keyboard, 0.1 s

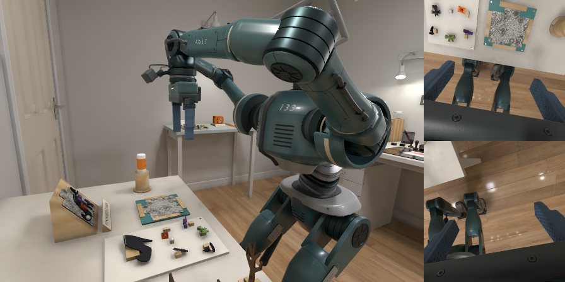R -128 47 945, 0 100 0, -38 0 92, 110. L -74 91 565, 0 100 0, -38 0 92, 110. Base. Camera 315, 0 20 98, 100 -2 0

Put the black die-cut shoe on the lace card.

B 8 -5 -0.5
